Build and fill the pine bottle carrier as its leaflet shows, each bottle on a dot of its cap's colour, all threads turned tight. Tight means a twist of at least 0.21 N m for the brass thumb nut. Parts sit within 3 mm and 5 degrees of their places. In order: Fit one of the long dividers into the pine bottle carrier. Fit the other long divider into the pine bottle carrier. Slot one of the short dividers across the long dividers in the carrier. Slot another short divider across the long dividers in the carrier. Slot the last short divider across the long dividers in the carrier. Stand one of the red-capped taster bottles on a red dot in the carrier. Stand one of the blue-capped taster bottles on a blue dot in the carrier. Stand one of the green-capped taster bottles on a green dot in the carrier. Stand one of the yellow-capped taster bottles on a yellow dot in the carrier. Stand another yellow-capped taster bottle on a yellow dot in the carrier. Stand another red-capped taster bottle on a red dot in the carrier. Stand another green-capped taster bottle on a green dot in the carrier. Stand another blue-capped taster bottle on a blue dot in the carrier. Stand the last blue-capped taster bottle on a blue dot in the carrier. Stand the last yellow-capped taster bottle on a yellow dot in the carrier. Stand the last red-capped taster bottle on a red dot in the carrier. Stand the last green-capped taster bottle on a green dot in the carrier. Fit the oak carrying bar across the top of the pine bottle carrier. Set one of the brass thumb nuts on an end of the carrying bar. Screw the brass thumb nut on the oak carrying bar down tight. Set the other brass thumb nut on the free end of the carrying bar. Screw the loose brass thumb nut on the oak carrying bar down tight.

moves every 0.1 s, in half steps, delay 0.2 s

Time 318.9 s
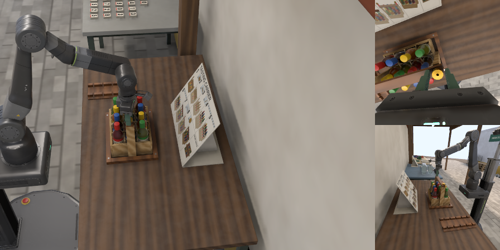C545 R452818567500600500495500400038e374710562

hold
R498498500
hold
hold
R498498500500500500463
hold
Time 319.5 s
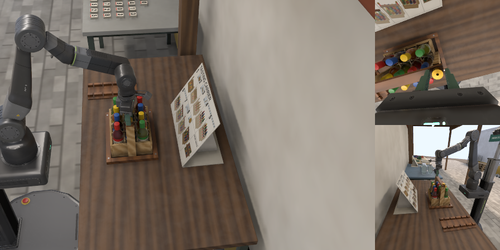C545 R452818567500600500495500400038e373710562

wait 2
R498500500
hold
R498500500500524500500
R498500500500568500500
R498500500500598500500
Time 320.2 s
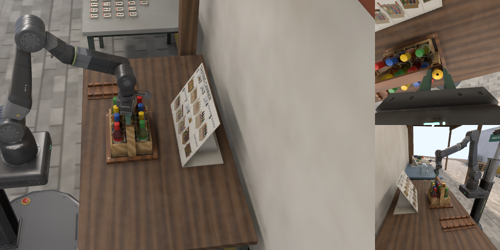C545 R452818567500600500493500400027e373710562

R498500500502606500500
R498500500502608500500
R498500500502608500500
R498500500502606500500
R498500500502606500500
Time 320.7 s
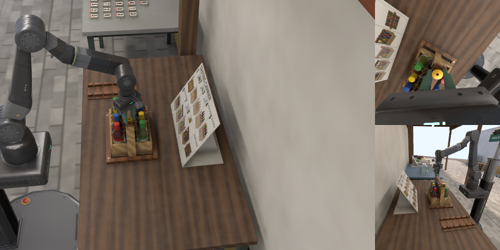C545 R452818567500600500415500447027e373710562

R498500500502608500500
R498500500500608500500
R498500500500606500500
R498500500502606500500
R498500500502608500500
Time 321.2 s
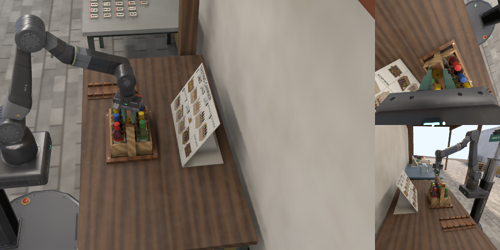C545 R452818567501600500407500536027e373710562

R498500500502608500500
R498500500502608500500
R498500500502606500500
R498500500502606500500
R498500500502608500500
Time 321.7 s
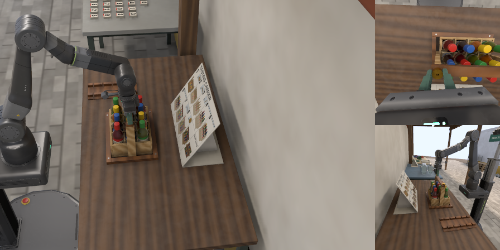C545 R452818567501600500493500600027e373710562

R498500500502608500500
R498500500502606500500
R498500500502606500500
R498500500502608500500
R498500500502608498500
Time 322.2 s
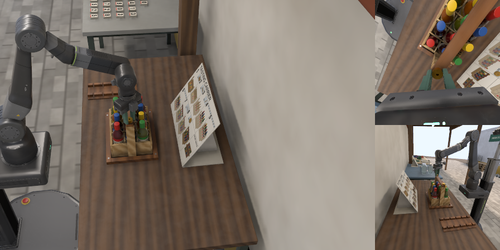C545 R452818567500600499581500558027e373710562

R498500500502608498500
R498500500502608500500
R498500500500606500500
R498500500500606500500
R498500500500608500500
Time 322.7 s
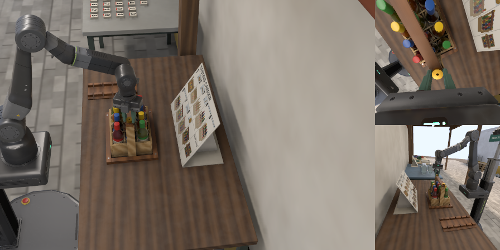C545 R452818567500600500592500460027e373710562

R498500500500582500500
R498500500500538500500
hold
hold
R498500500500500500511
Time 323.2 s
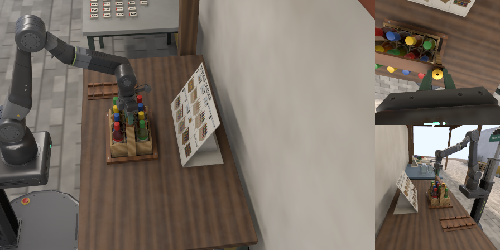C545 R452818567500600500546500411027e373710562

hold
hold
hold
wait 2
R498498500500492500500
R498498500500456500500
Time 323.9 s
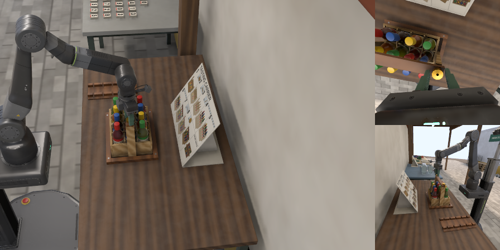C545 R452818567500600500546500411038e373710562

R498498500500416500500
R498498500500398500500
R498498500500396498500
R498500500500396498500
R498500500500396500500
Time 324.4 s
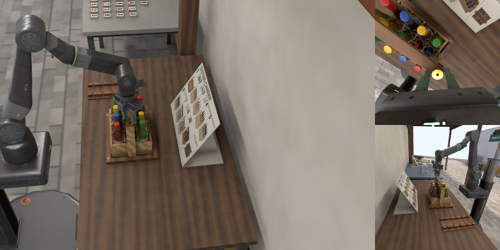C545 R452818567500600500590500456038e373710562

R498498500500396500500
R498498498500394500500
R498498498500394500500
R498500500500396500500
R498500500500396500500
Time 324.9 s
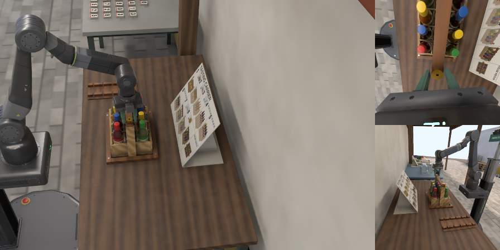C545 R452818567500600500590500543038e373710562

R498498500500396500500
R498498500500396498500
R498498500498394498500
R498498500498394500500
R498500500500396500500
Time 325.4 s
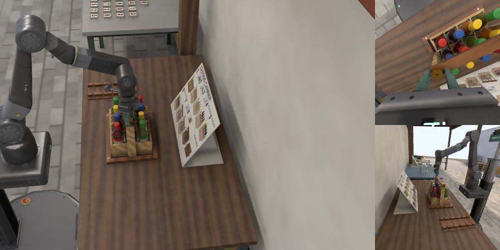C545 R452818567500600501512499599038e373710562

R498500500500396500500
R498498498500396500500
R498498500500396498500
R498500500500396498500
R496498500498394500500
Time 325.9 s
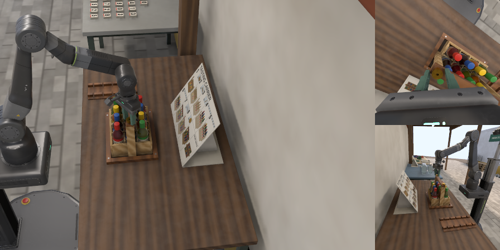C545 R452818567500600500417500555038e373710562

R498498500498394500500
R498498500500396500500
R498498500500396500500
R498500500500396498500
R498500500500402498500
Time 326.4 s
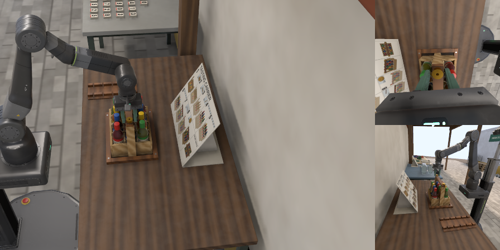C545 R452818567500600500409500459038e373710562

R498498498500440500500
R498498498500480500500
hold
hold
R498498500500500500463
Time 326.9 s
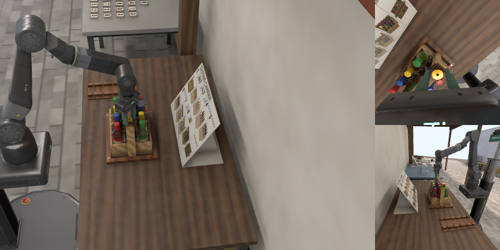C545 R452818567500600500446500416038e373710562

hold
hold
hold
hold
hold
R498500500500508500500
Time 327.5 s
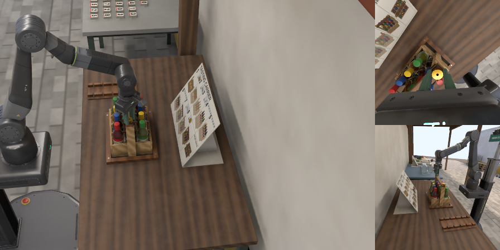C545 R452818567500600500446500416027e373710562

R498500500500544500500
R498500500500584500500
R498500500500600500500
R498500500500602500500
R498500502502604500500
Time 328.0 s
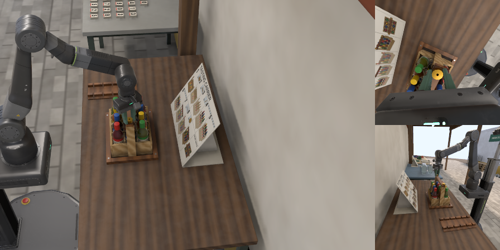C545 R452818567500600500411500455027e373710562

R498500502502604500500
R498500502502604500500
R498500502500604500500
R498500500502604500500
R498500500502602500500
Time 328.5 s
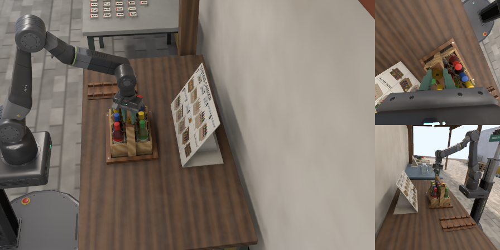C545 R452818567500600500414500550027e373710562

R498500500500602500500
R498500502500604500500
R498500502502604500500
R500500500502604500500
R498500500502604500500
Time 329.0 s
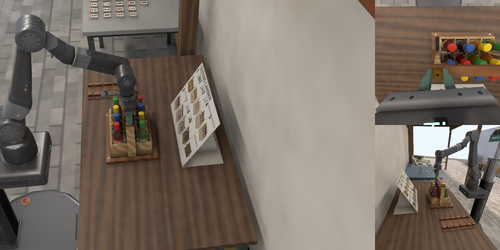C545 R452818567501600500495500600027e373710562

R498500500502604500500
R498500500502602500500
R500500500502602500500
R500500500502604500500
R498500500502604500500
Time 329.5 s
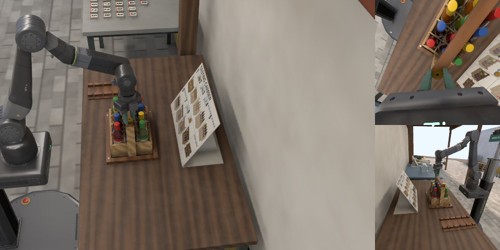C545 R452818567500600500581500559027e374710562

R498500500500604498500
R498500500500600500500
R498500500500588500500
R498500500500572500500
R498500500500554500500
